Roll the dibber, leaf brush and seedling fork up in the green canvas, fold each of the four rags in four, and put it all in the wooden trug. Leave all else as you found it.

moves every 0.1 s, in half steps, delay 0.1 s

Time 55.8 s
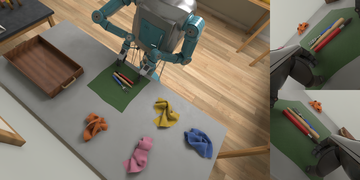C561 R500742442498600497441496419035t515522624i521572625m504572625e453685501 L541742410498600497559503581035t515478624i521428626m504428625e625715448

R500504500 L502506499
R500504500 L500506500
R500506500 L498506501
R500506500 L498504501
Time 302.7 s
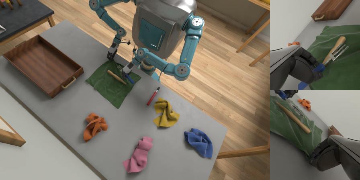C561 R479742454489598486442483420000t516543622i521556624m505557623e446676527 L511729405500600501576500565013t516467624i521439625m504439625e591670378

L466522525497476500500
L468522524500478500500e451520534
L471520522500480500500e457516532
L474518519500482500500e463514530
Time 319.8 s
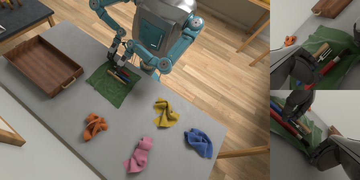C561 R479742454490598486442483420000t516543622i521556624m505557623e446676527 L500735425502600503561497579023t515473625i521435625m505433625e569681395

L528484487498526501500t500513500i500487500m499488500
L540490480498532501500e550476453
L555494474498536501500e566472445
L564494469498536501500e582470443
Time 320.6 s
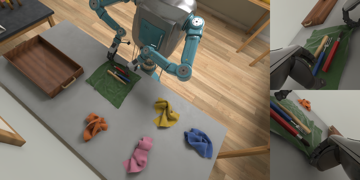C561 R479742454490598486442483420000t516543622i521556624m505557623e446676527 L521731415500600500590500544052t515487625i521420625m504420625e594670377

L545510484500532500500e568474484
L540514487501530502500e560478490
L534516489500526500500
L527514490502520499500
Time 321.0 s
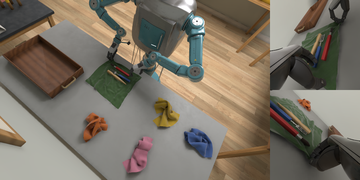C561 R479742454490598486442483420000t516543622i521556624m505557623e446676527 L531733412499600499597501522052t515487625i521420625m504420625e609665373

L515508494502512499500
hold
hold
hold
L498510501
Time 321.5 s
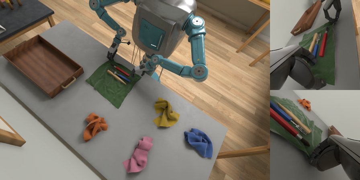C561 R479742454490598486442483420000t516543622i521556624m505557623e446676527 L533734411500600500599500515052t515487625i521420625m504420625e614663373

L498520504
L496528505
L494530505
L495528504
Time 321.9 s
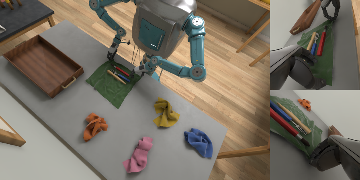C561 R479742454490598486442483420000t516543622i521556624m505557623e446676527 L533739411500600500599500515052t515487625i521420625m504420625e613666374

L496524505
hold
L498506501
hold
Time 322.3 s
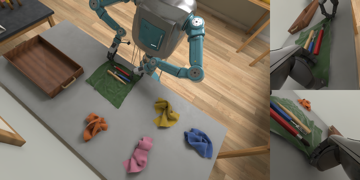C561 R479742454490598486442483420000t516543622i521556624m505557623e446676527 L532743412500600500599500515052t515487625i521420625m504420625e612669375

L500500500
hold
L500500500
L500504500
L500508500
L500508500
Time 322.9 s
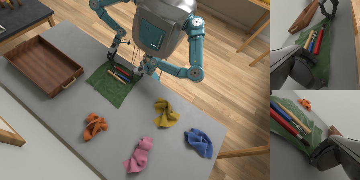C561 R479742454490598486442483420000t516543622i521556624m505557623e446676527 L532743412500600500599500515052t515487625i521420625m504420625e612669375

L502508499
L502510499
L502508499
Lt501499500i501499500
Li500501500
L502506499t501493499i500504500m500502500
Lt501487499i500508500m500504500
Lt501484498i500510499m500505499
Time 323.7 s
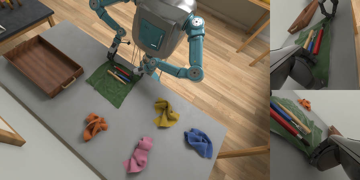C561 R479742454490598486442483420000t516543622i521556624m505557623e446676527 L532743412500600500599500515051t515487624i521421625m504420625e612669375

L503508500499498498500t501486498i500510498m500506499
Lt501489498i500509498m500506499
Li500507499m500506500
Lt500495499i500506500m500505500
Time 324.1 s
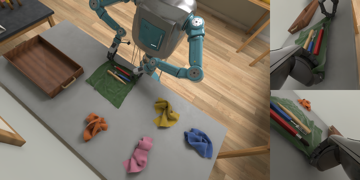C561 R479742454490598486442483420000t516543622i521556624m505557623e446676527 L532744412500600500599500516026t516470622i521431624m504427624e612670375

L502506499t500498500m500504500
L503508500t499501501i500502501
Lt499503502m500501501
Lt499504502i500500501
hold
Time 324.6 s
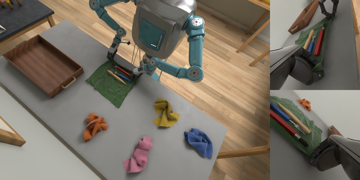C561 R479742454490598486442483420000t516543622i521556624m505557623e446676527 L531744412499600500599501516019t516468623i521435624m504432624e612670375

Lt499505501i500498501
Lm500502501
L504508499t499506502
Lt500501501i500501500m500504500
Lt500497500i500502500m500501500
L503508500t501491498i500506499m500503499
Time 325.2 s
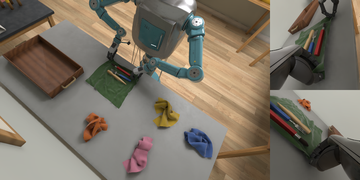C561 R479742454490598486442483420000t516543622i521556624m505557623e446676527 L532743412500600500599500516021t515471624i521435625m504434625e612670375

Lt501486496i500509497m500504498
hold
Li500506498m500503499
L503506500
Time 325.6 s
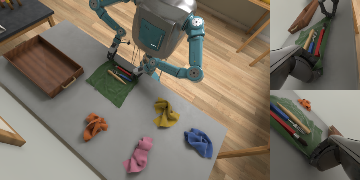C561 R479742454490598486442483420000t516543622i521556624m505557623e446676527 L532744412500600500599500516004t516459621i521442623m504438623e612670375

hold
L503508500t500498500i500503500
Lm500501501
Lt500497500
Lt500496499i500504499m500502500
Lt500495499m500502500
Lm500502500
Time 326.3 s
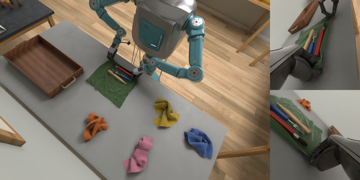C561 R479742454490598486442483420000t516543622i521556624m505557623e446676527 L531744412500600499599501516001t516458622i521444623m504440624e612670375

Lm500502500
Lt500495498i499505499
L503508500m500503500
Lt500494498
hold
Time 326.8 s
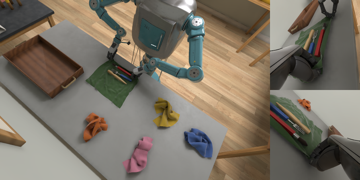C561 R479742454490598486442483420000t516543622i521556624m505557623e446676527 L531744412500600500599500516000t516458622i521444624m504441624e612670375

L504508499i500505499
Lm500502499
Lt501493497i500506498
Lt501492497m500503499
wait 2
R499494496503500498500 L503500500
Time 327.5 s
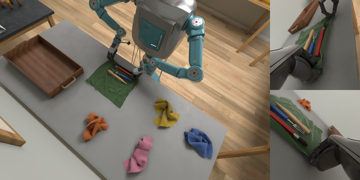C561 R479742454490598486442483420000t516543622i521556624m505557623e446676527 L531744412500600500599501516000t516458622i521445624m504443624e612670375

R498488494508500494500 L503492500
R498484491510500493500 L499484498
R496484491511500492500 L498478497502502499500
R493482488513500490500 L495476494503500498500
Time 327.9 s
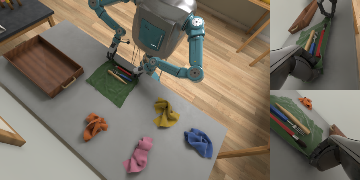C561 R479740453493599491441489420000t516543622i521556624m505557623e445674526 L532742412500600500599500516000t516458622i521445624m504443624e612669375

R491480484514500489500 L494478492506496495500
R488478481514500489500 L489480486510492490500
R484480479516500488500 L484480479515490486500
R482484476518500487500 L479482476518490487500
